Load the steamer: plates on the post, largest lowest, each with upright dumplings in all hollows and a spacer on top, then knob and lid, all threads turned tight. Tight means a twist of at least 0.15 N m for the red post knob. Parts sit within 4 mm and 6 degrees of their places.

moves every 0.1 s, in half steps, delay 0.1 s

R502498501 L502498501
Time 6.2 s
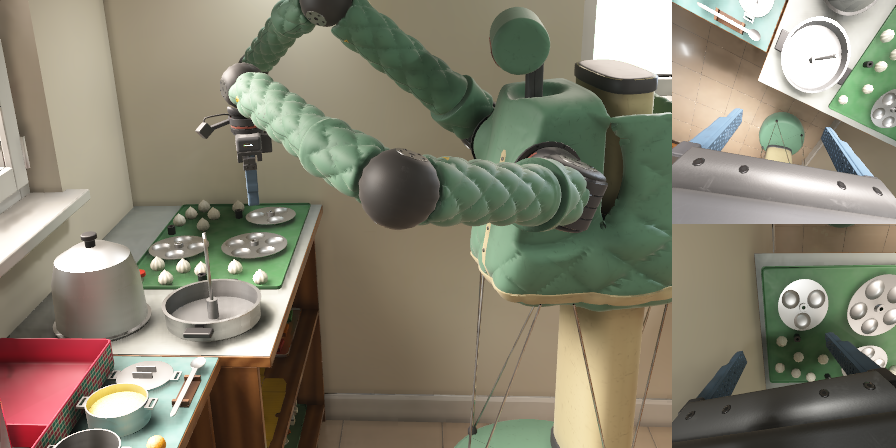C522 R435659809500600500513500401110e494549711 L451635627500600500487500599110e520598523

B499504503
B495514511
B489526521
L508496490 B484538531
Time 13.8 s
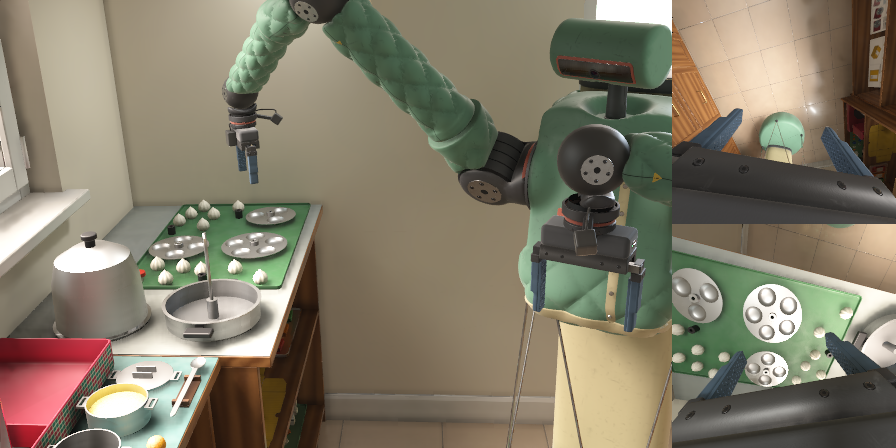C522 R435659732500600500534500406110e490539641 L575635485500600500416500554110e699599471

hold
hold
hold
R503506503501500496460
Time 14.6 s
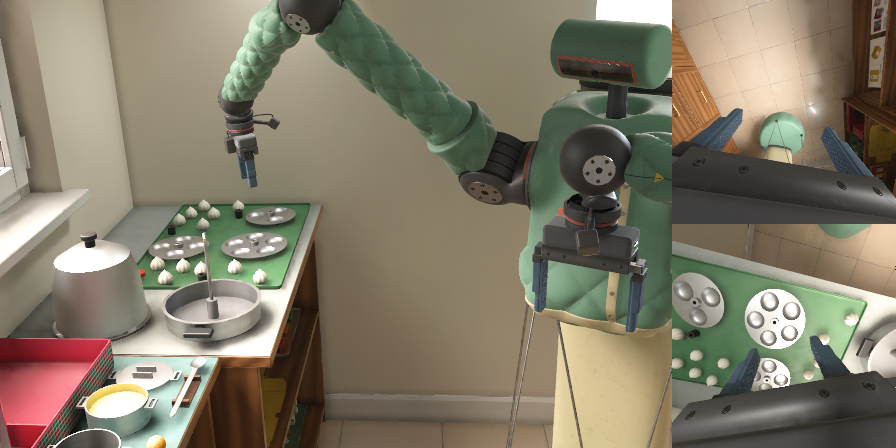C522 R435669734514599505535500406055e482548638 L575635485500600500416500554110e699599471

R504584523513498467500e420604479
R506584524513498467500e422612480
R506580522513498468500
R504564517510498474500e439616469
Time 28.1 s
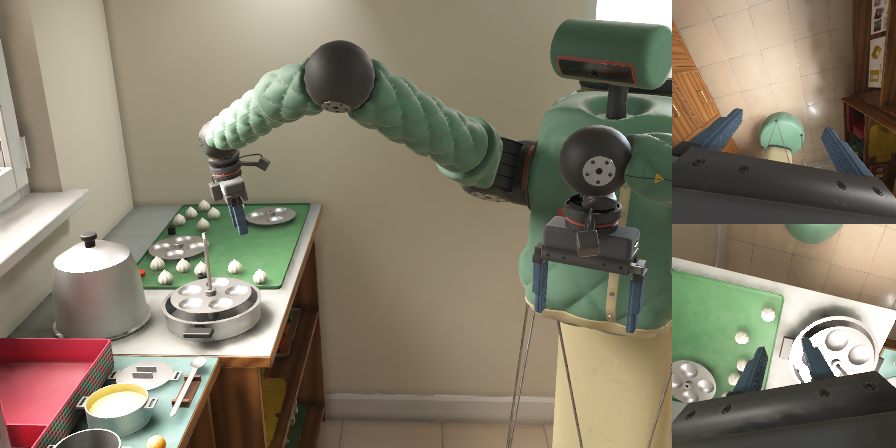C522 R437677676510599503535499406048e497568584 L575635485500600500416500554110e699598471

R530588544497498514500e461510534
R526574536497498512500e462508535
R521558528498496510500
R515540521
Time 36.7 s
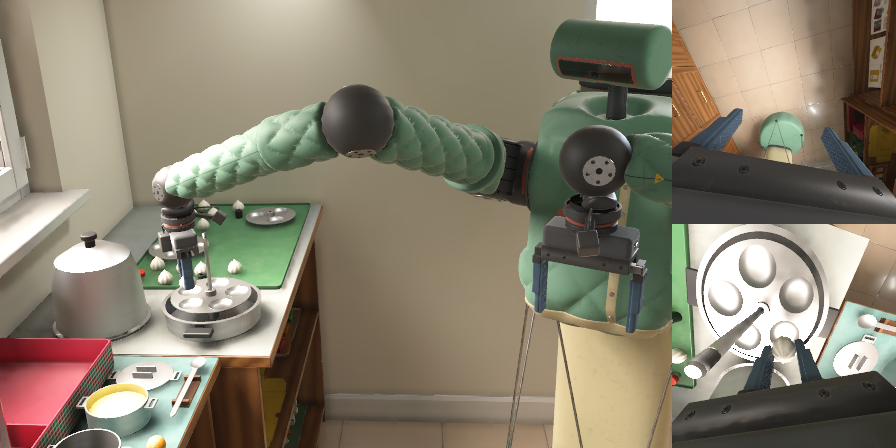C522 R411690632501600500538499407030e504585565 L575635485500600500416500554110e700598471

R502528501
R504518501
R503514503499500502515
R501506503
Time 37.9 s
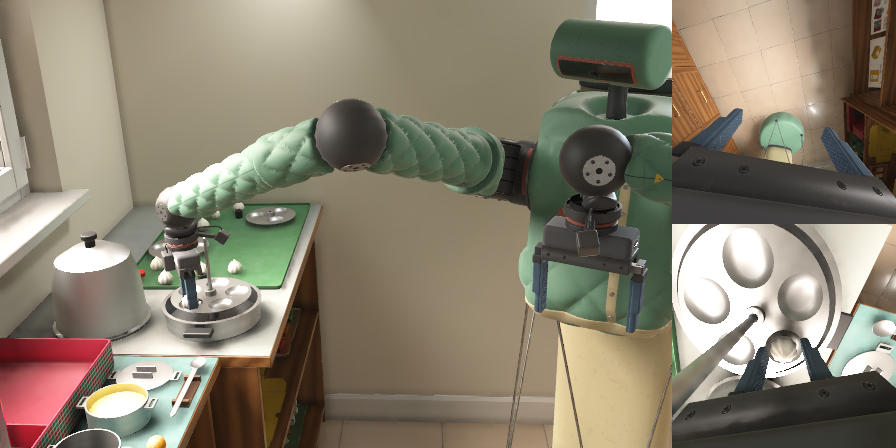C522 R411695632501600500538499407045e503587565 L575635485500600500416500554110e699598471

R501422503e520472499
R502400501e528462500
R501388503500500500503e529460503
R503388510e526462504
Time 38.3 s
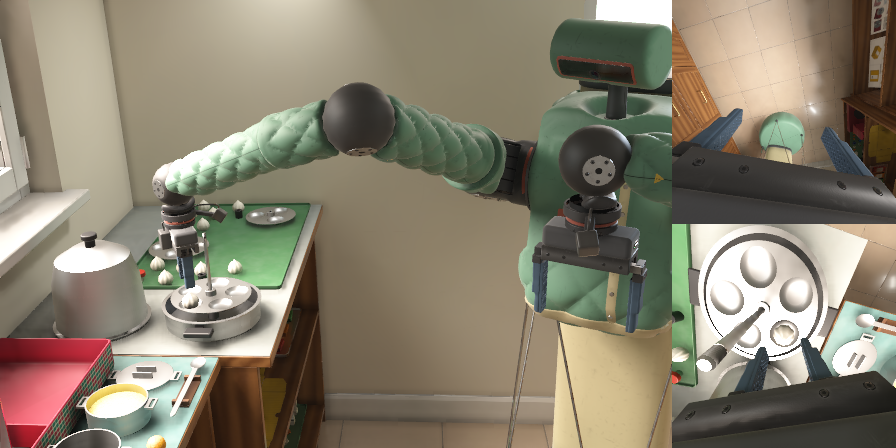C522 R411679632500600500538500407045e509578566 L575635485500600500416500554110e700598471

R508404523e516468509
R511422548e504470517
R516438573e491472527
R520450596e481472536
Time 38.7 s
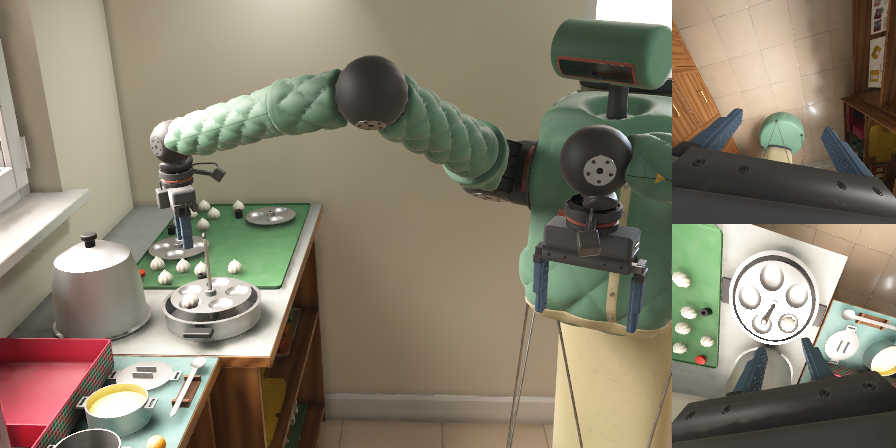C522 R412660639500600500538500407048e510569571 L575635484500600500416500554110e699598471

R525462605e476474538
R525478609e469480539
R525498609e461490543
R524526607e453502542
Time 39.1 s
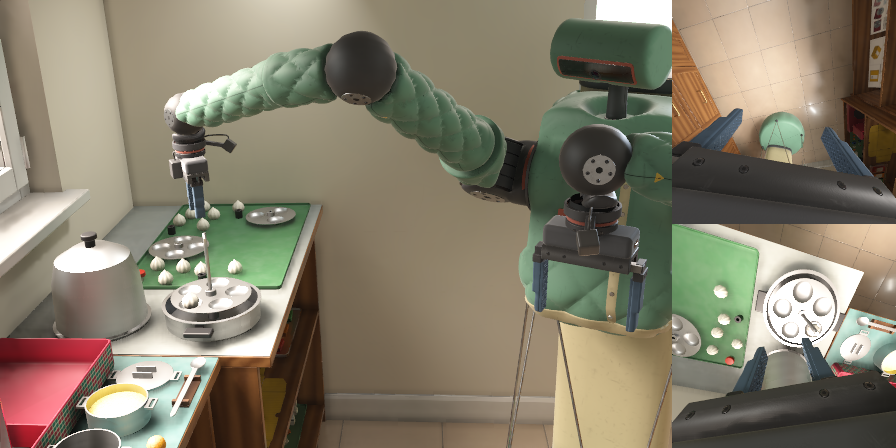C522 R417654660500600499538499407048e504562582 L575635485500600500416500554110e699598471

R520552594e448512538
R520574584502500501500e445522536
R518586574e444530533
R518590568e441536535
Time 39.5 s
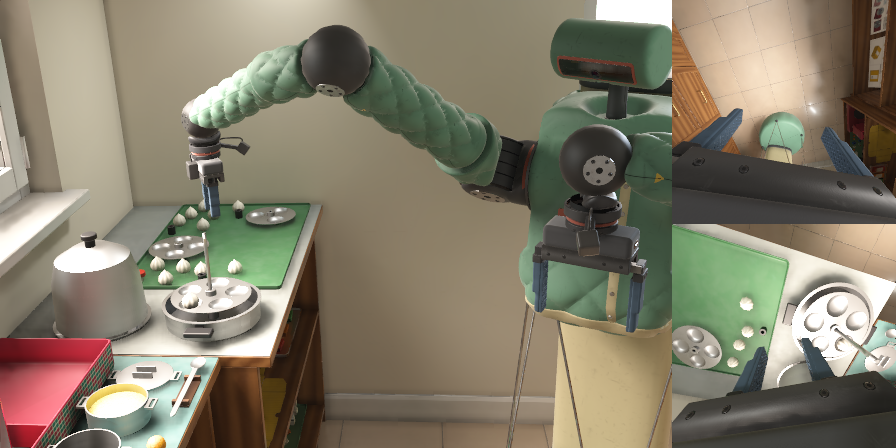C522 R421666679500600500538500408048e493564591 L575635485500600500416500554110e699599471

R516590567e439536538
R517588565e442536542
R517582561
R515570553
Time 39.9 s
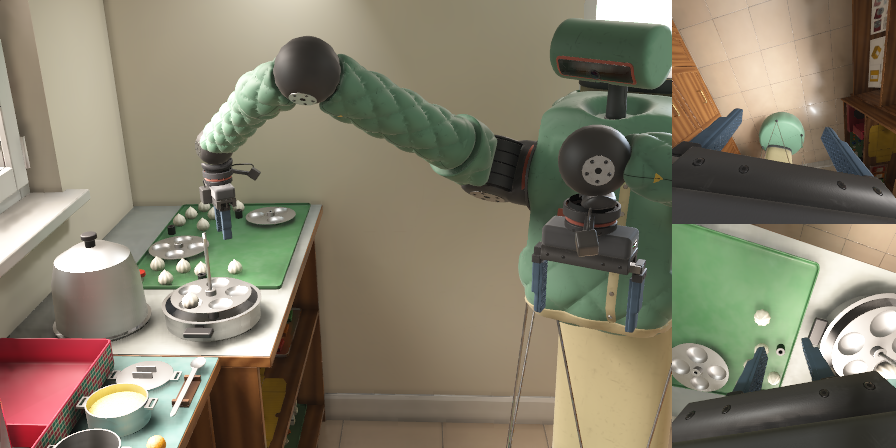C522 R424688694500600500538500407048e481570602 L575635485500600500416500554110e699599471

R513558544
R510536530
R508522518
R504510510
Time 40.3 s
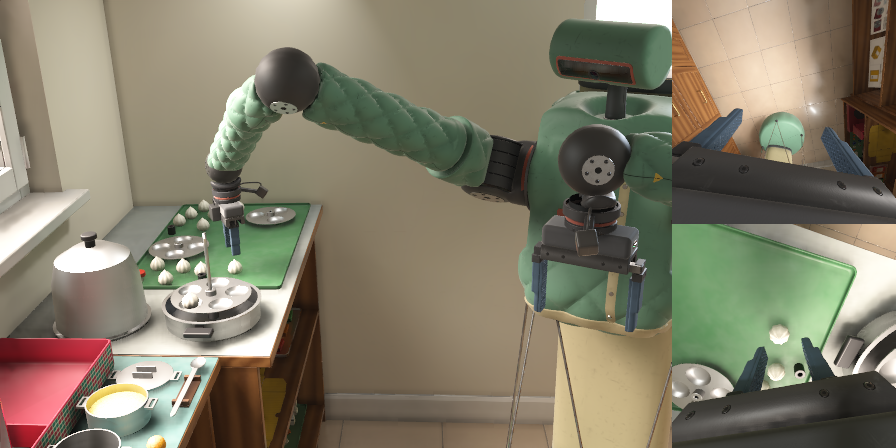C522 R426698701500600500538500407048e474574609 L575635485500600500416500554110e700599471

R502504505
hold
hold
hold
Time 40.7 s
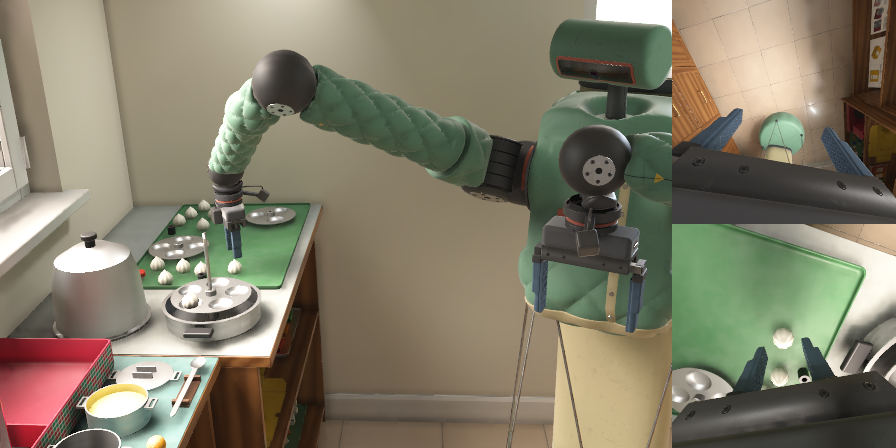C522 R426699702500600500538500407048e473574609 L575635485500600500416500554110e700599471

hold
hold
R504496500
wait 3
R502502501
R500512500
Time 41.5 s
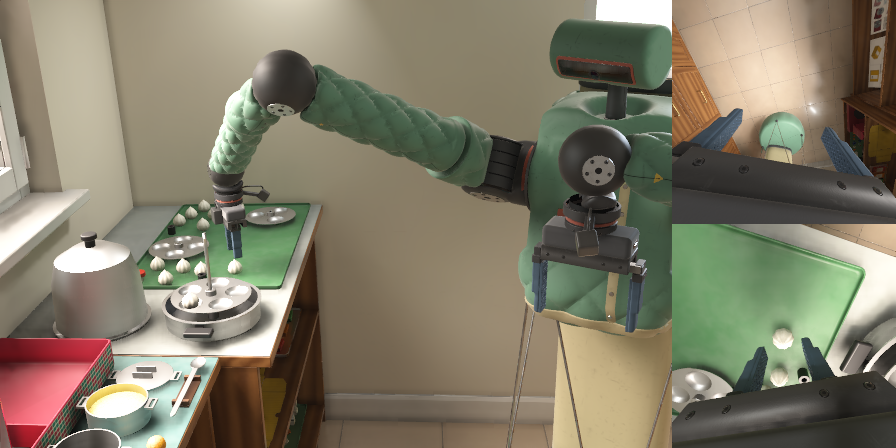C522 R426699702500600500538500407048e473575609 L575635485500600500416500554110e699599471

R499526502499500502500e489516500
R497536501e486518507
R499536502
R502530501500500500497
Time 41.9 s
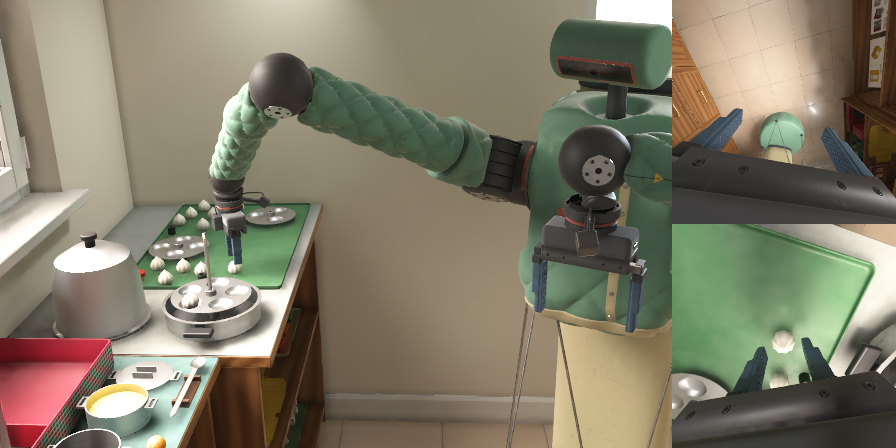C522 R425706702500600500538500408048e471577612 L575635485500600500416500554110e699599471

R503518499500500500496
R503512499
R504504501500500500497
hold
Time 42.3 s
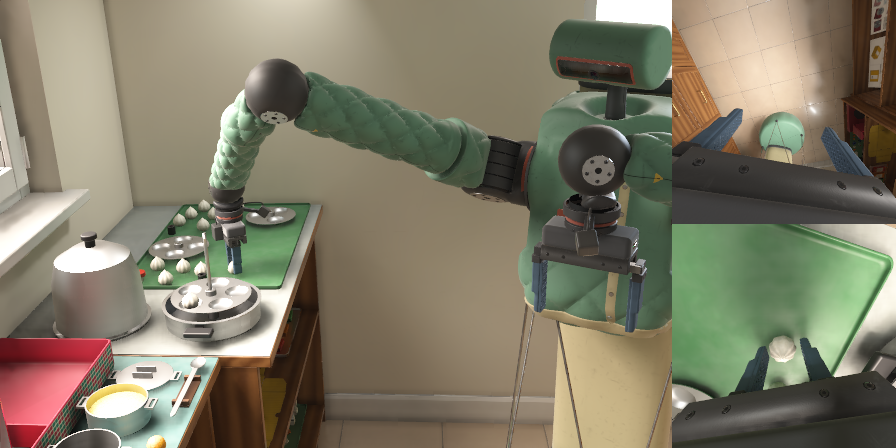C522 R425710702500600500538500408041e469579612 L575635485500600500416500554110e700599471

R502496501
R502496501499500502497
hold
R504496501500500500497
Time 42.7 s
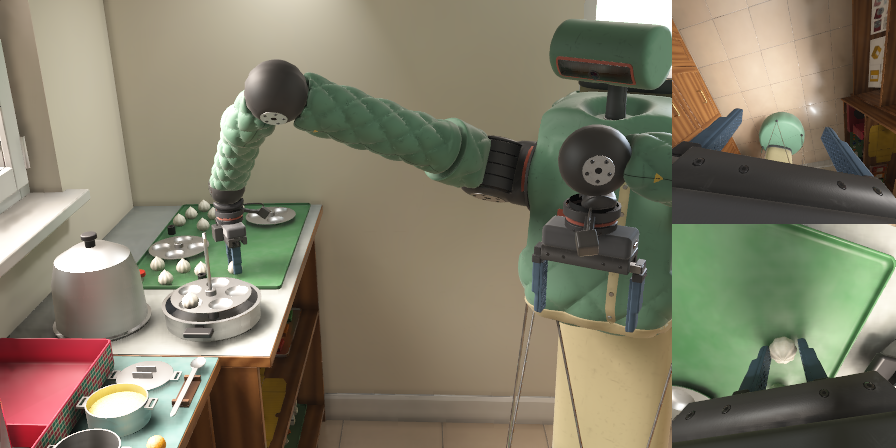C522 R425710702499600500538500407038e469579613 L575635485500600500416500554110e700599471

hold
R502496501500500500497
hold
R502496501
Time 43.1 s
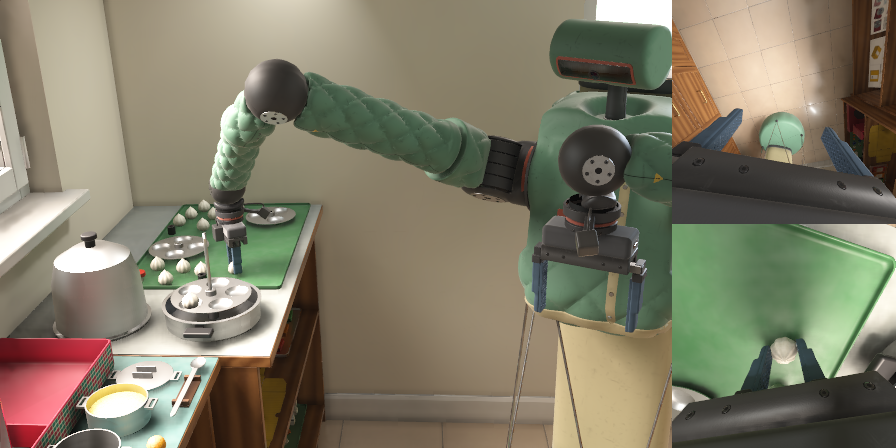C522 R425710702500600500538500407034e469579613 L575635485500600500416500554110e700599471

hold
hold
R502486501500500500497
R502472501500500500496
R503450499
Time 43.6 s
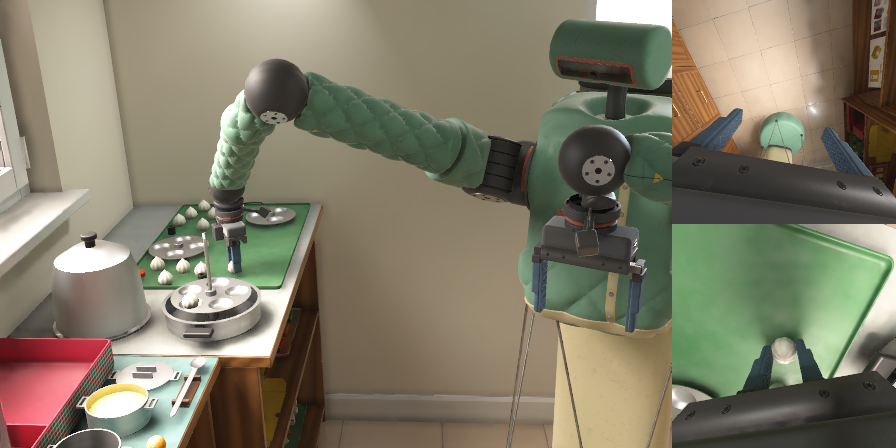C522 R425706702500600500538500408031e470578612 L575635485500600500416500554110e700599471

R501430496e526476474
R499410487e536468465
R493402474e545470453
R486402455e552476441
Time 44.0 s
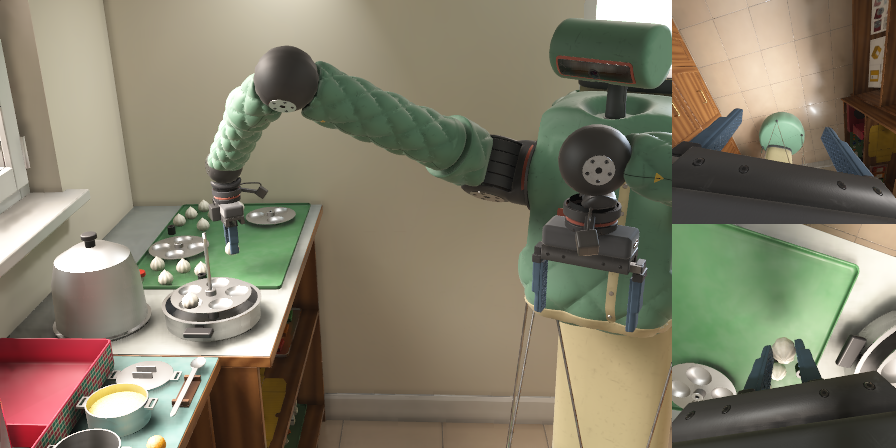C522 R424691699500600500538500407030e478570606 L575635485500600500416500554110e700598471

R483412441e551484436
R480418432e551488436
R478422431e551492438
R476424426e550496440
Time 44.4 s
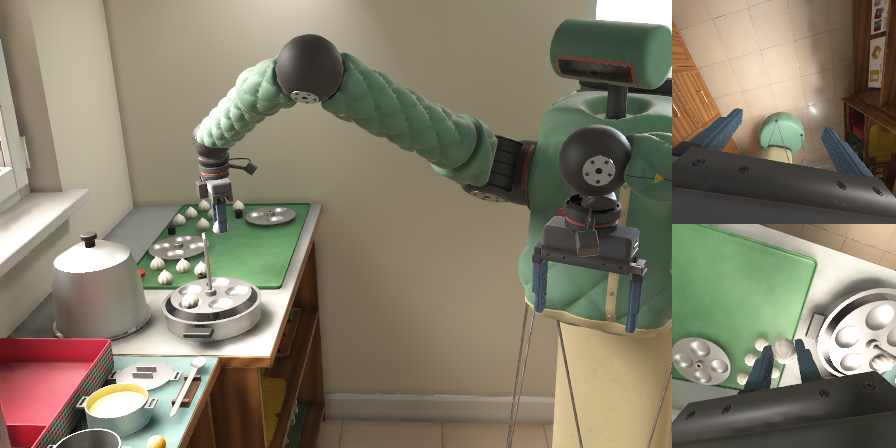C522 R420673685500600500538500407030e489566595 L575635485500600500416500554110e699598471

R477428424e548498444
R476438419e546504445
R472446413e543510446
R471456411e537514450
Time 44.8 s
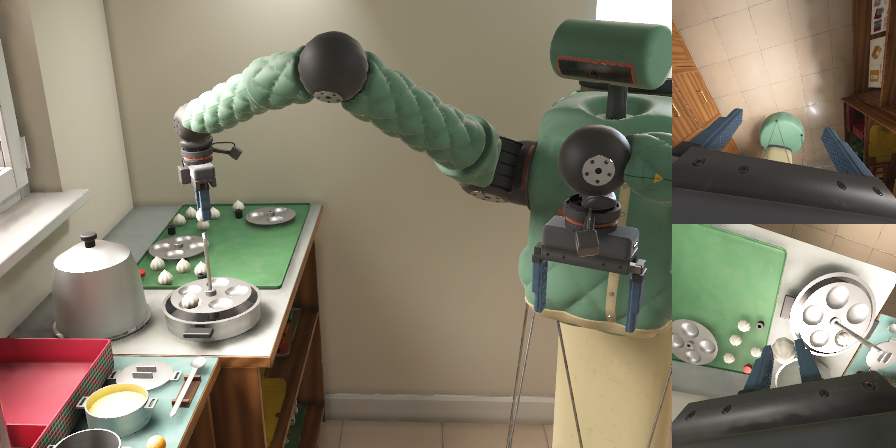C522 R414661668500600500538500407030e498565585 L575635485500600500416500554110e699598471

R473464412e534516453
R478476426e525518460
R483484441e517518468
R488490461e511516478
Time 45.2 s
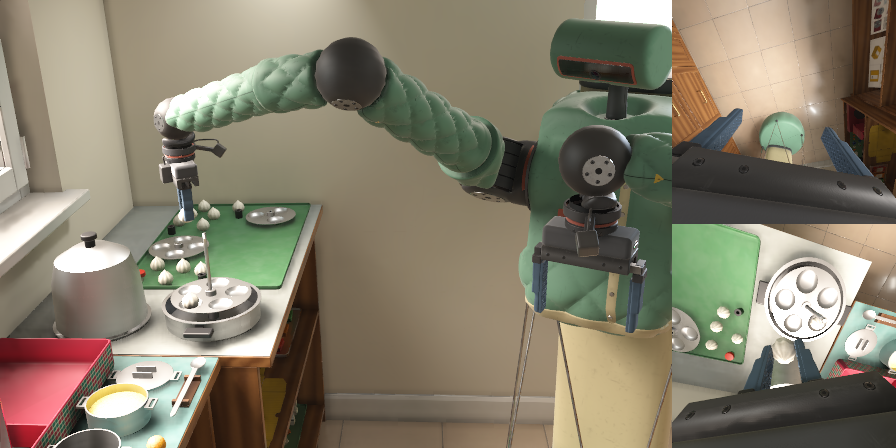C522 R409656652500600500538500407030e504566578 L575635485500600500416500554110e699598471

R493492474e507514483
R497496486
R499496493
hold
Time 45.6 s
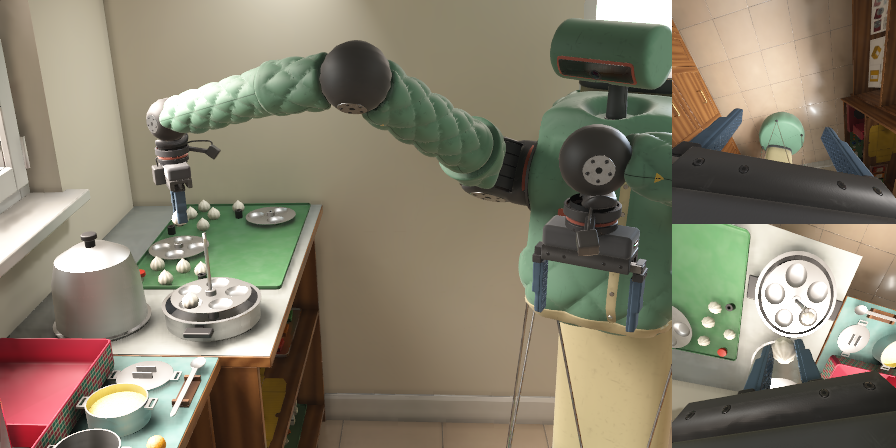C522 R408655648500600500538500407030e505567576 L575635485500600500416500554110e699598471

hold
hold
R503506503
R503518503
R504540501
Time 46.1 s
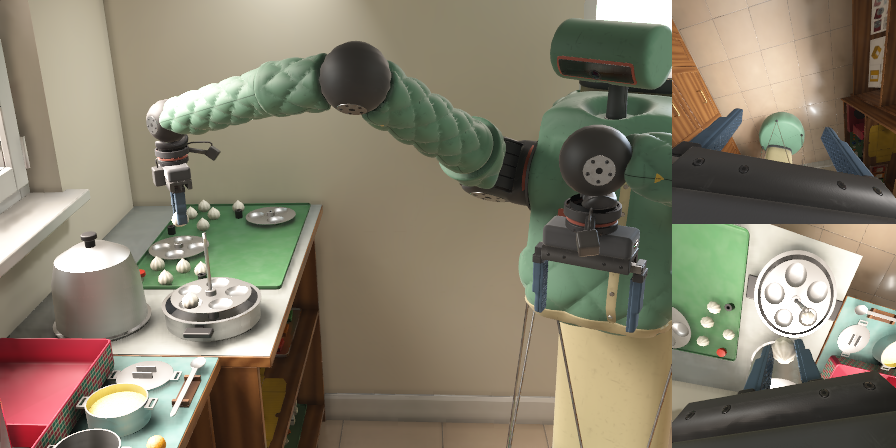C522 R408657648500600500538500407030e505568576 L575635485500600500416500554110e699598471

R502560501e483536489
R501580503e477542488
R501594503e472550489
R502598501e470554488
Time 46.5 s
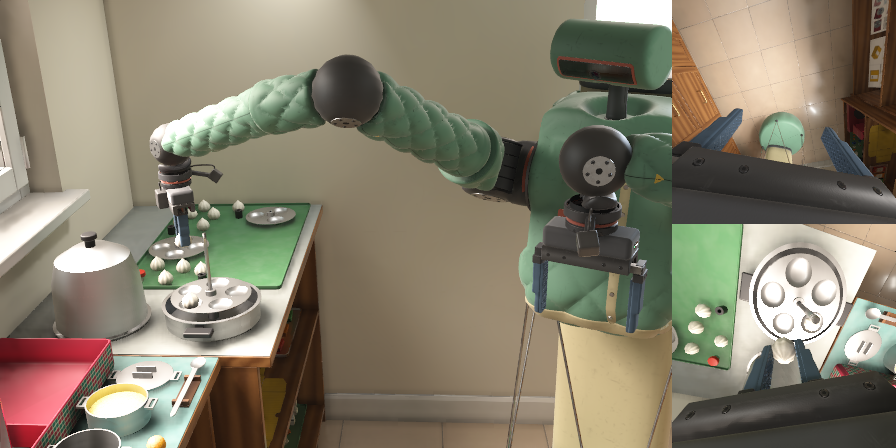C522 R408673648500600500538500407030e500575575 L575635485500600500416500554110e699598471

R502594501e472554489
R504576501e475546492
R504560501e481540493
R504542501e486534492
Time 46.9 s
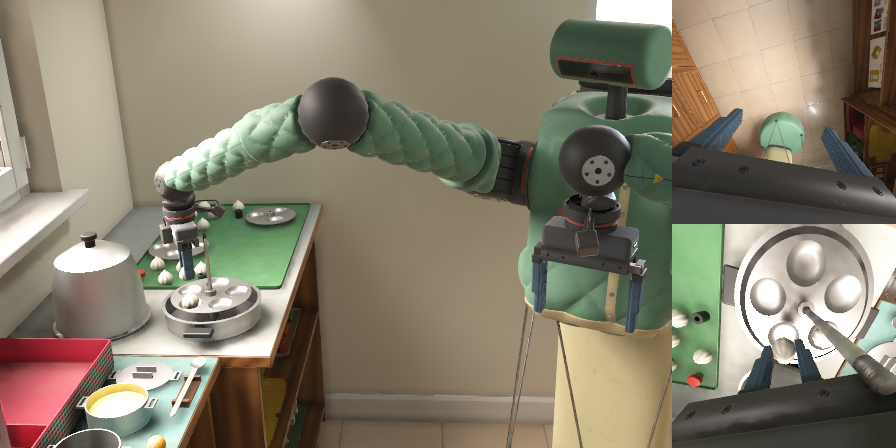C522 R408692648500600500538500407030e495582575 L575635485500600500416500554110e699598471

R504530501e490528494
R502518501e492524493
R502512501502502501515e494520493
R502504501e499514493
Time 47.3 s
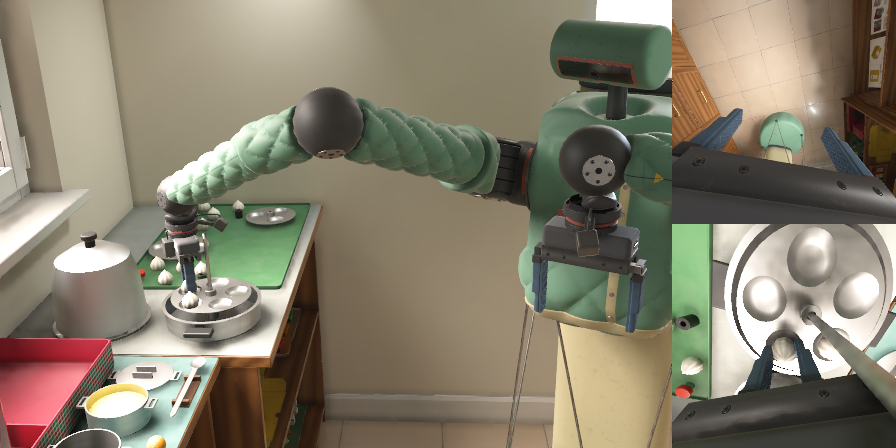C522 R408696648500600500538500407030e493585575 L575635485500600500416500554110e699598471

R502500501500500500500e498512495
Re498514495
hold
hold
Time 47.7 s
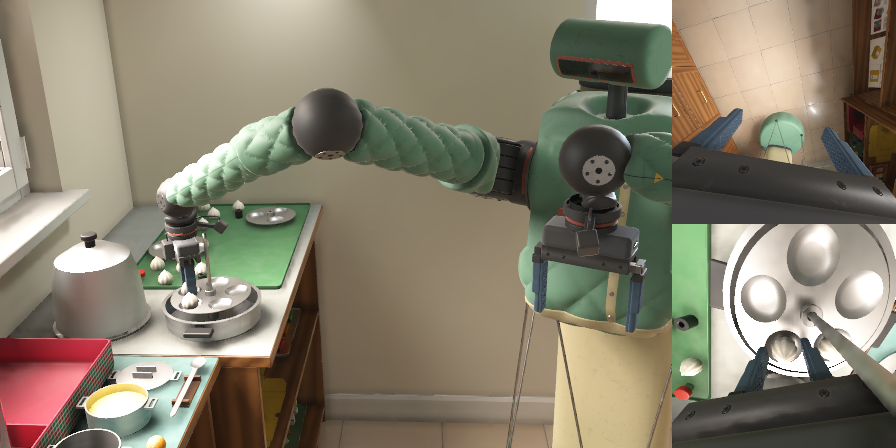C522 R408697648500600500537500407045e493586575 L575635485500600500416500554110e699598471

R502484501
R504470501
R502448505
R498436510499500502503
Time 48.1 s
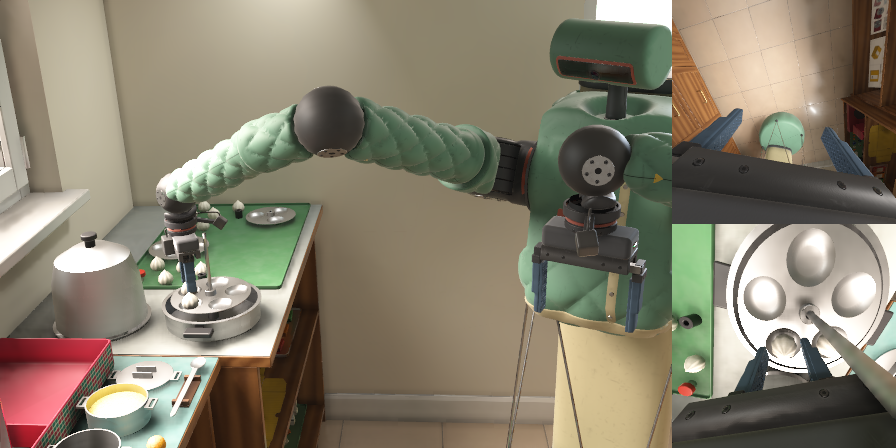C522 R408692648500600500537500407045e494583575 L575635485500600500416500554110e699598471

R488444523500496500500e497484514
R479462541500492500500
R465488566500488500500
R455508585500486500500
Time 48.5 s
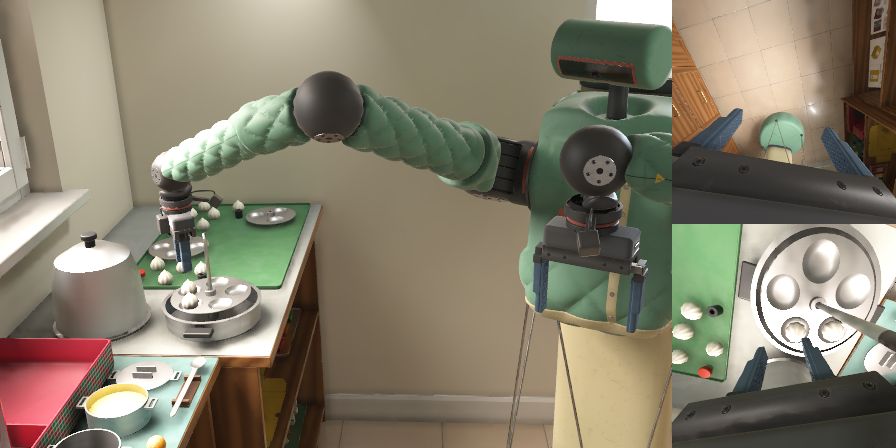C522 R403684656500600500542500409048e490579581 L575635485500600500416500554110e699598471

R449522596500484500500e426522572
R449528596499482502500e428522577
R451532595499482502500e428530577
R456534588500484500500e436538569
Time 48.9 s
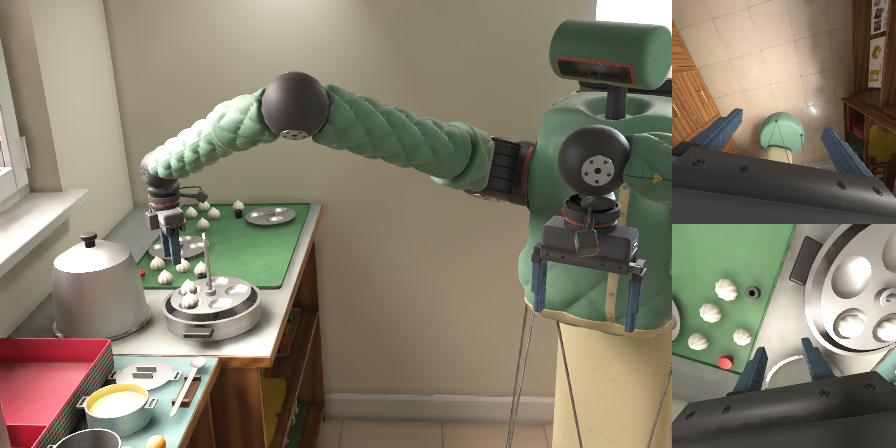C522 R392690676500600500553500415048e475583598 L575635485500600500416500554110e700598471

R465532572500488500500e447538556
R472532560501490503500e457536548
R480522539501492503500
R488514525
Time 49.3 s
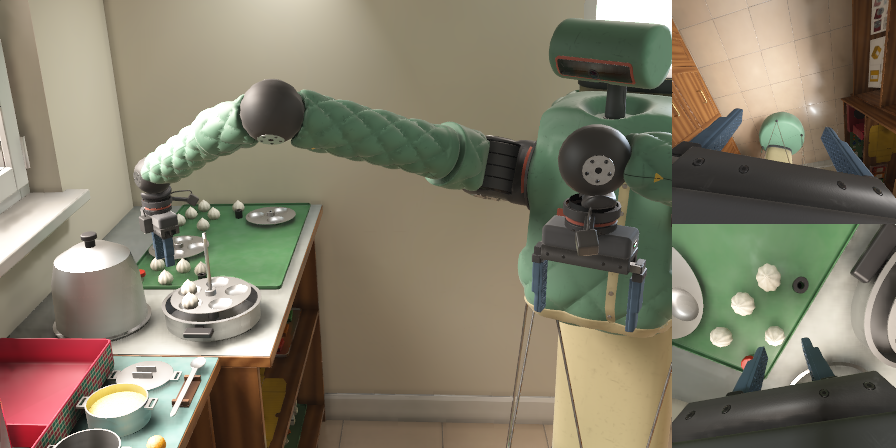C522 R385698689500600500560500420048e466588609 L575635485500600500416500554110e700599471

R495504513499498502500
R500500506
hold
hold
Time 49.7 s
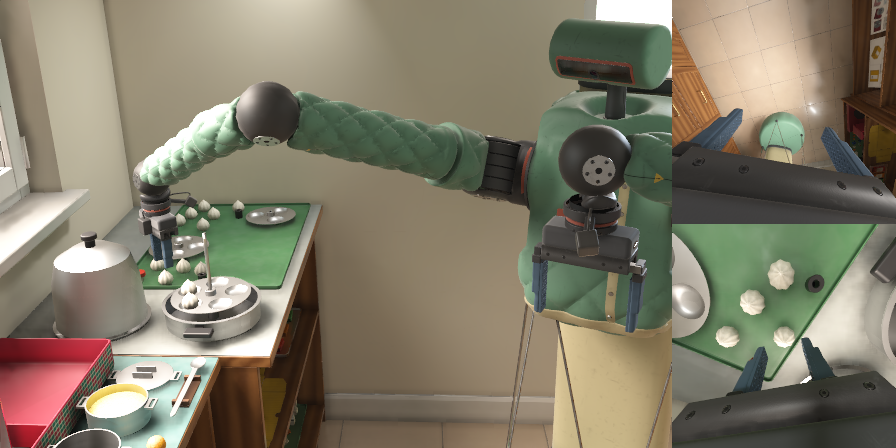C522 R384698691499600500560500420048e465589611 L575635485500600500416500554110e700599471

hold
R502504501
R502512501501500498500
R502526501
R500536500
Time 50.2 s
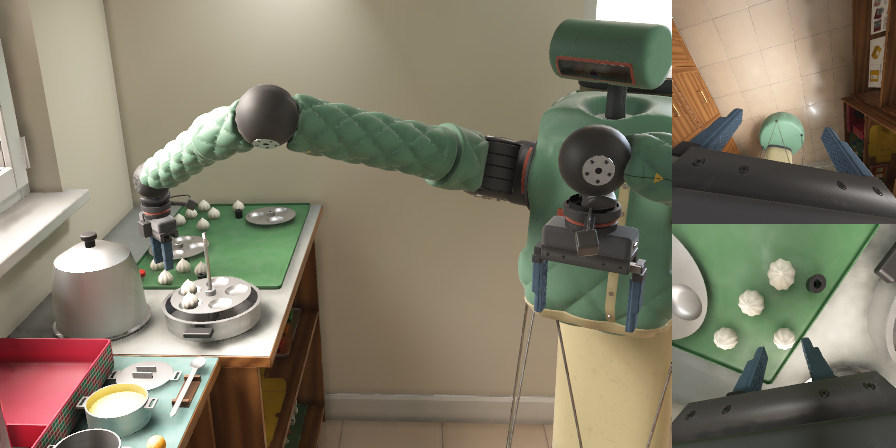C522 R384702691500600500560500420048e464591611 L575635485500600500416500554110e700598471

R500536500
R502528501500500500497
R504518501e494518500
R504512501500500500496
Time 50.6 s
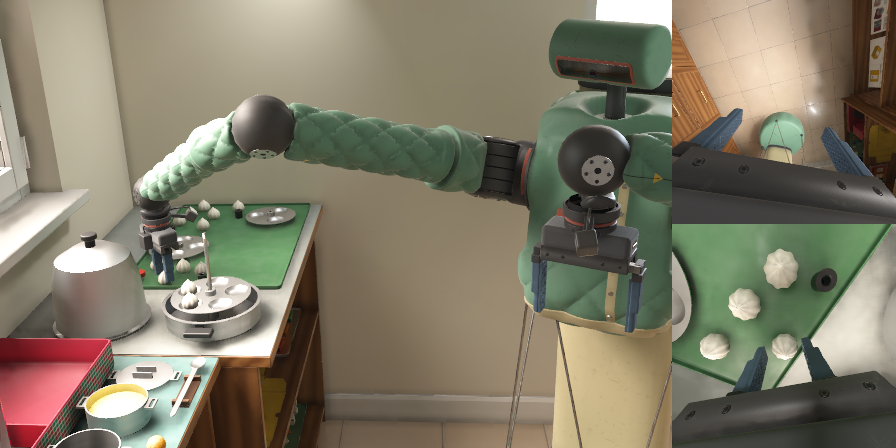C522 R384709691501600500560500420045e462595612 L575635485500600500416500554110e700599471

hold
R502500501500500500497
hold
R502496501500500500497
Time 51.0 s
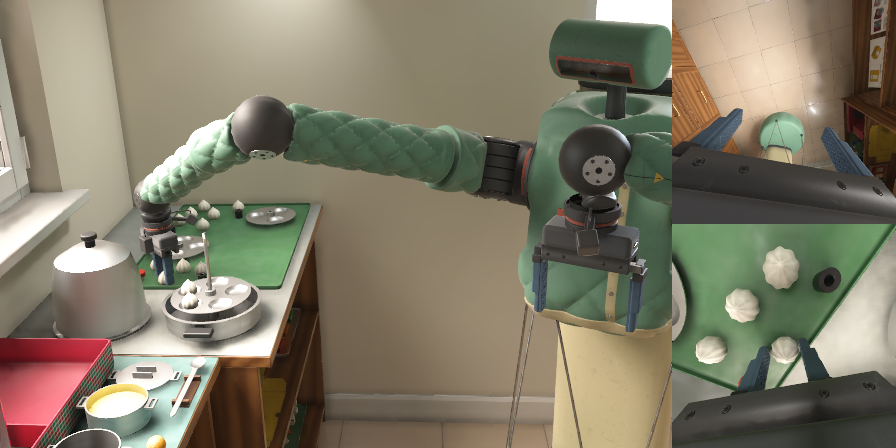C522 R384710691501600500560499420041e462595612 L575635485500600500416500554110e700599471

hold
R502496501501500503497
hold
R504496500500500500497
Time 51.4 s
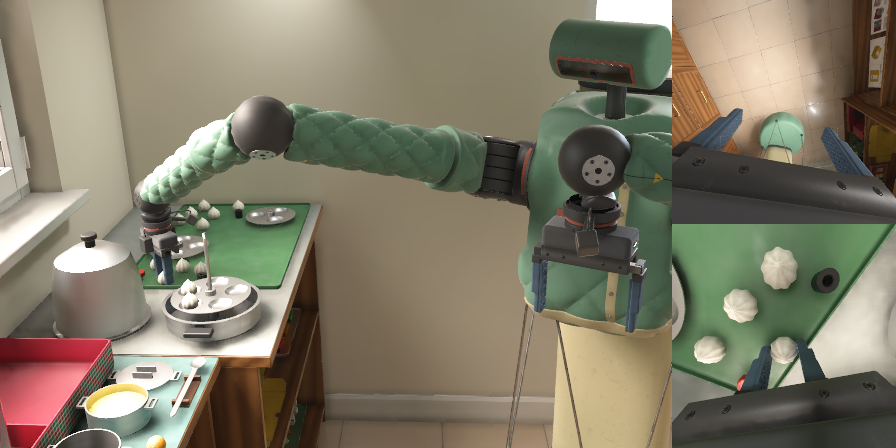C522 R384710691500600500560500420035e462595612 L575635485500600500416500554110e700599471

hold
hold
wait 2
R502486501500500500497
R502470501500500500496
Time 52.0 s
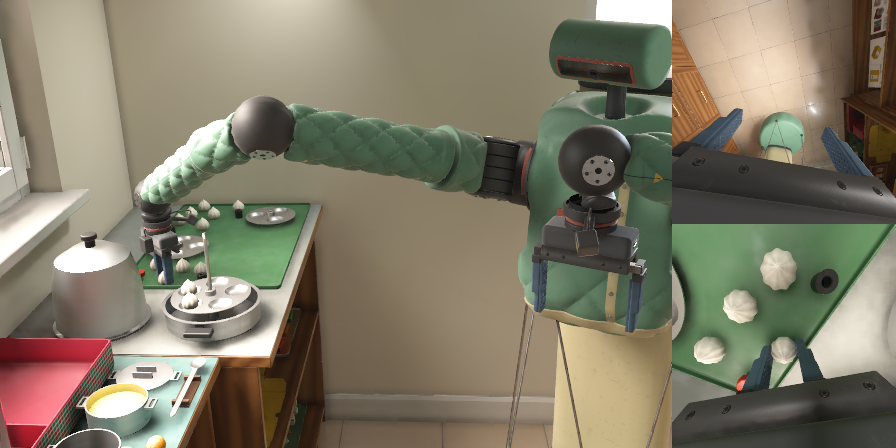C522 R384709691501600500560500420032e462595612 L575635485500600500416500554110e700599471

R503444499
R505422498e519470486
R516404487e529458477
R529392477e540450464
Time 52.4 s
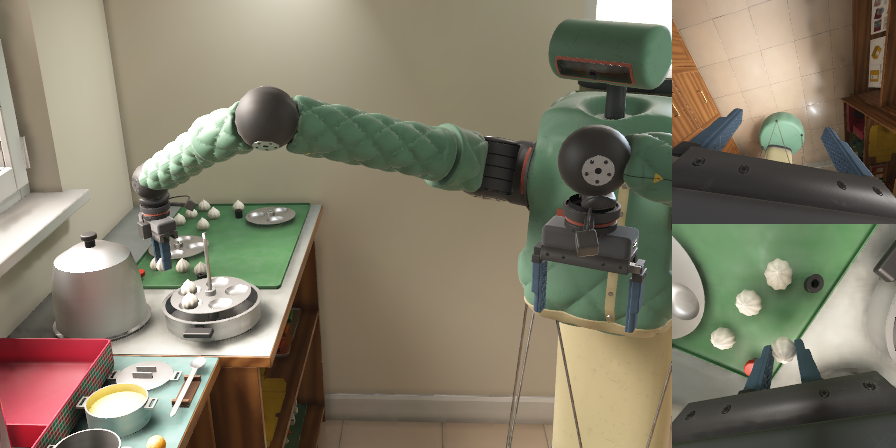C522 R385695690500600500560500420030e466587610 L575635485500600500416500554110e700599471

R543396461e552450450
R555408453e558454441
R559414448e564458437
R563416445e568458437
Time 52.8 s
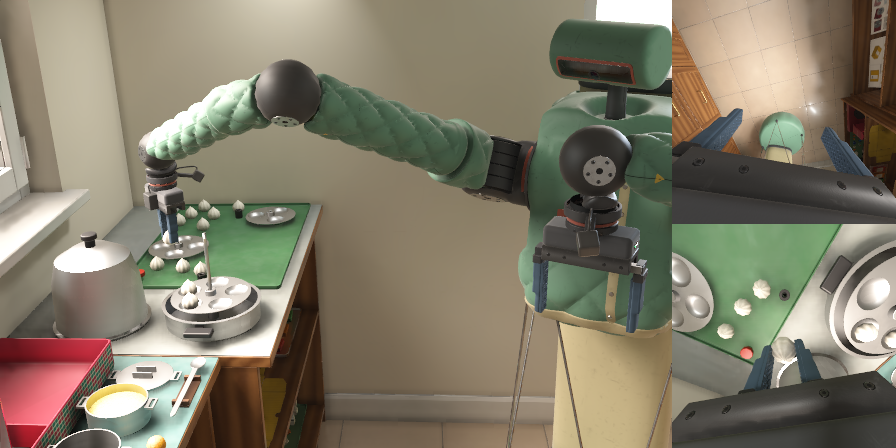C522 R395675680500600500560500420030e479574599 L575635485500600500416500554110e700598471

R565424444
R569426439
R572438438e578474434
R570450438e578478439
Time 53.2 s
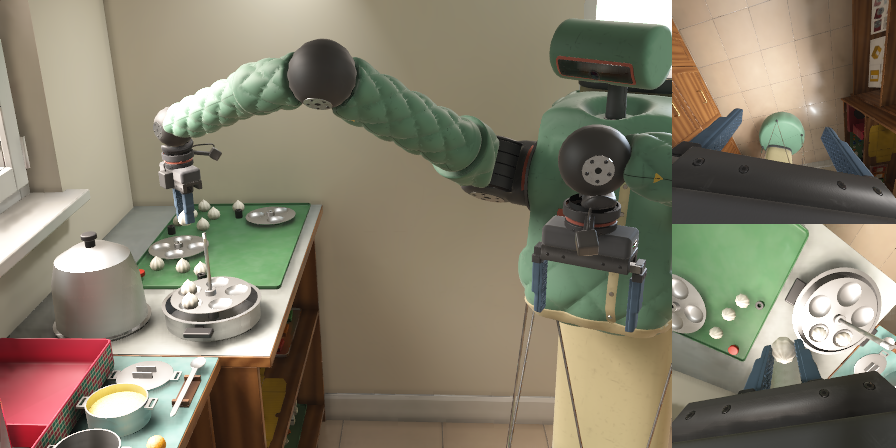C522 R409661668500600500560500420030e495566587 L575635485500600500416500554110e699598471

R564462442
R553474452
R539484466
R527490481
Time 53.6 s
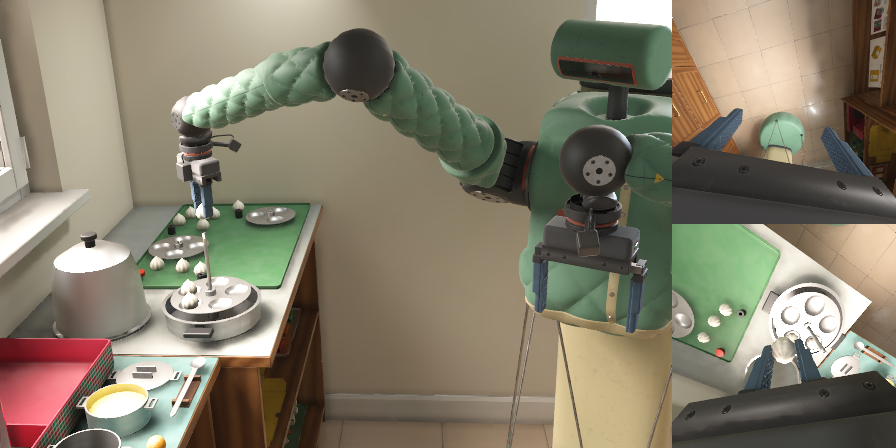C522 R420656657500600501560500420030e509563578 L575635485500600500416500554110e699598471

R514494491
R508496497
hold
hold
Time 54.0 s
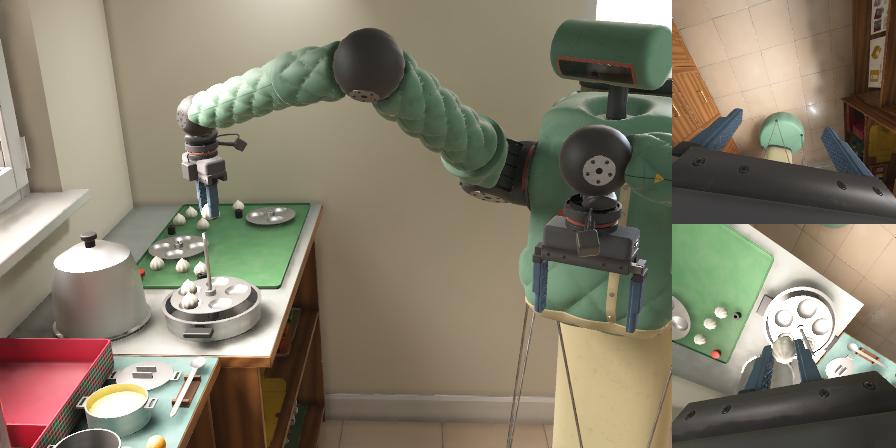C522 R422655656501600500560500420030e511562576 L575635485500600500416500554110e699598471

hold
hold
hold
R501498503
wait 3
R501506503
R501518503
R501540503499500502500e485518494
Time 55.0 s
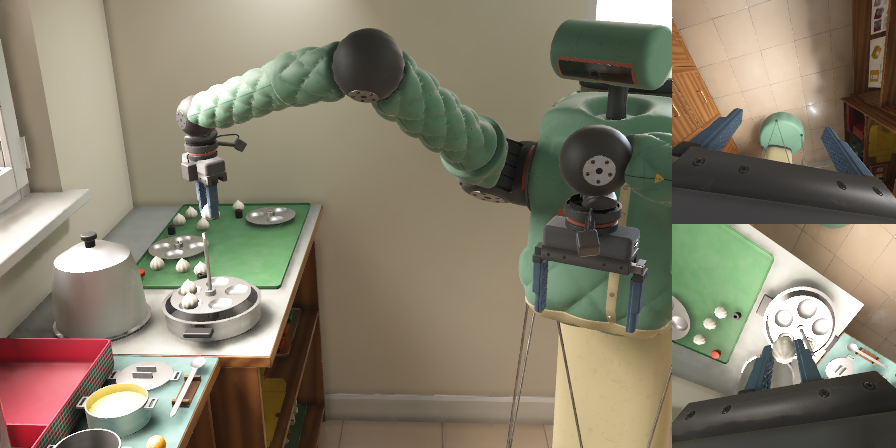C522 R422657656501600500560500420030e510563576 L575635485500600500416500554110e699598471

R501560503e478524496
R503580503e471538493
R501594503e465550490
R502598501e464550492
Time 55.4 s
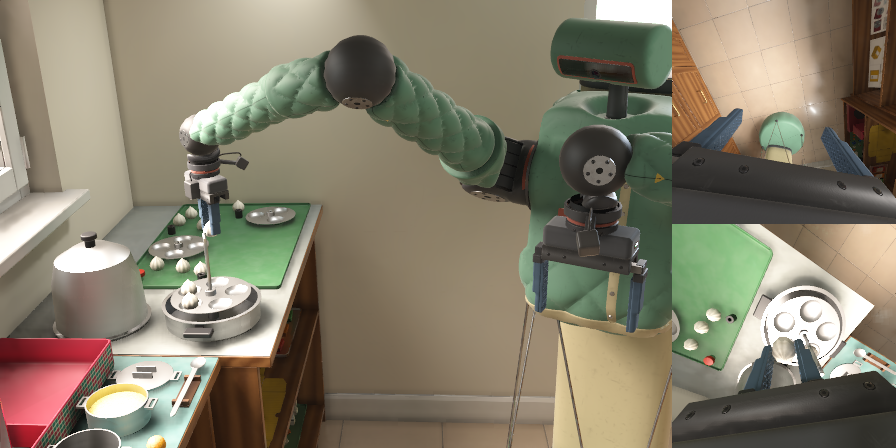C522 R422671656500600500560500420030e504568576 L575635485500600500416500554110e699598471

R502592501
R504578501
R502560501
R501542503
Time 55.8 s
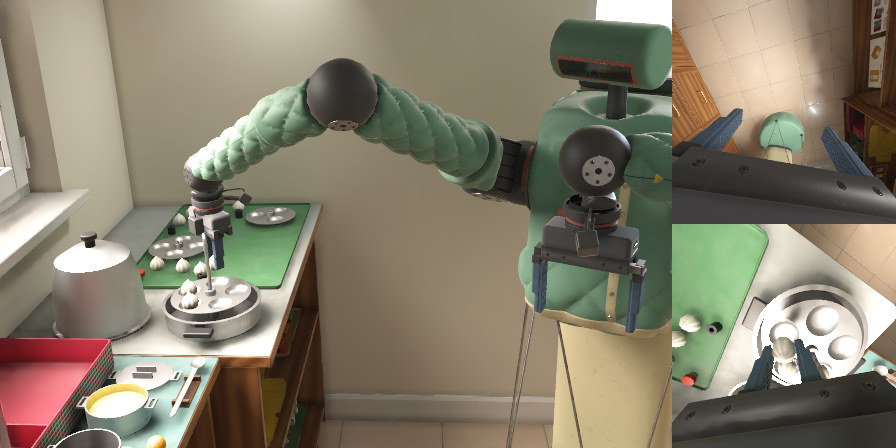C522 R422690656500600500560500420030e498576576 L575635485500600500416500554110e699598471

R502530501
R502518501
R502512501500500500515
hold
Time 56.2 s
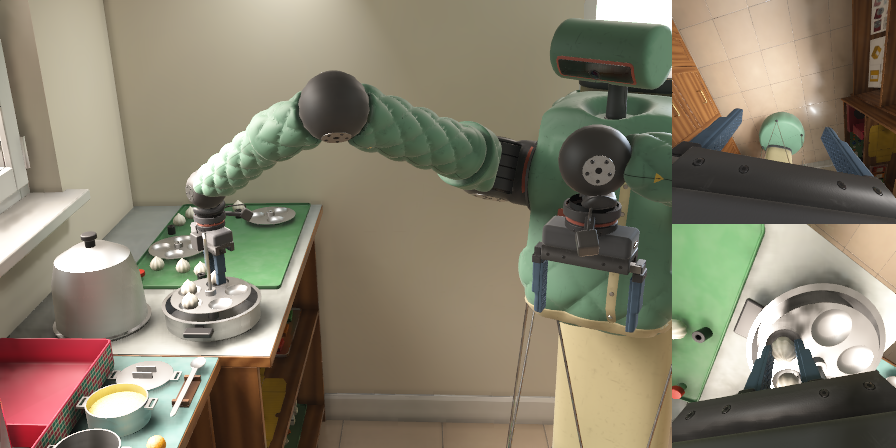C522 R422696656500600500560500420030e495579576 L575635485500600500416500554110e699598471

hold
hold
hold
hold
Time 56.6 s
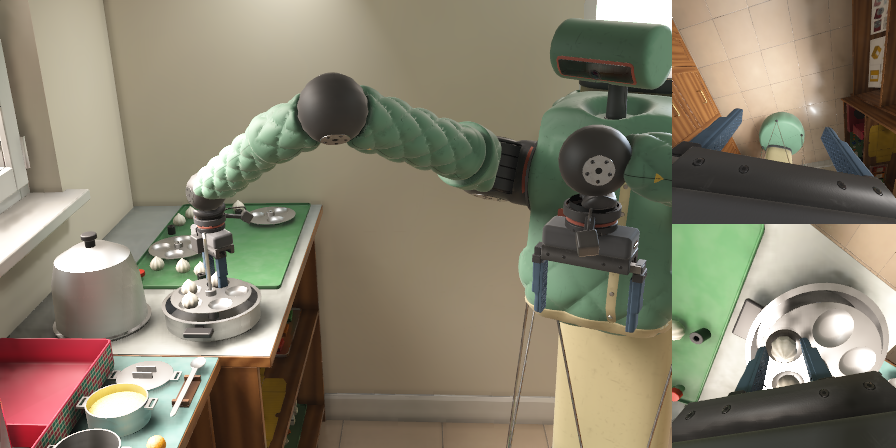C522 R422697656500600500560500420045e495579576 L575635485500600500416500554110e699598471

R502486501e505498498
R502472501
R500448504
R499436508500500500503
R492446514
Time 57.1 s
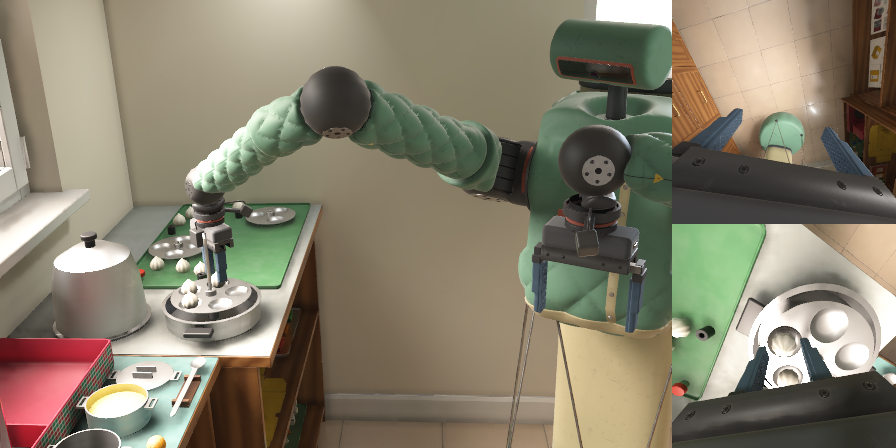C522 R421688657500600500560500420045e498575577 L575635485500600500416500554110e699598471

R485462522500498500500
R481482525500492500500
R481494527500484500500
R471504540499478502500e464502535
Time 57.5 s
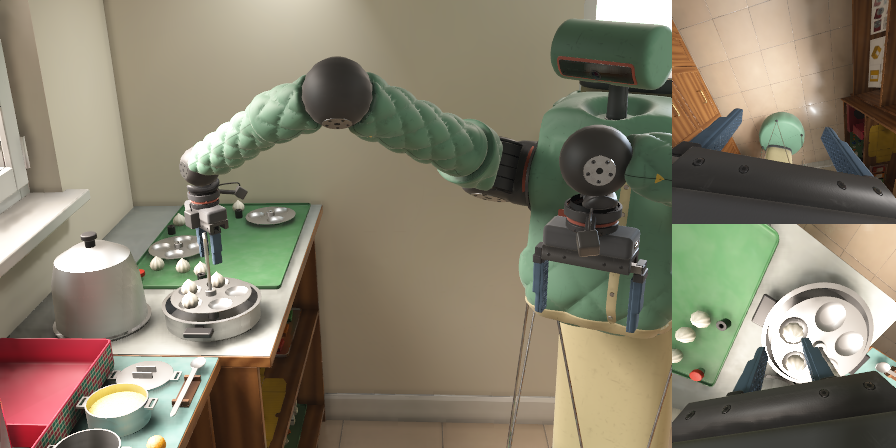C522 R418684661500600500563500423048e496573580 L575635485500600500416500554110e699598471

R458510556499474502500e448506550
R445518573500472500500e434516564
R435522582500468500500e425524574
R431524587500466500500e427526581
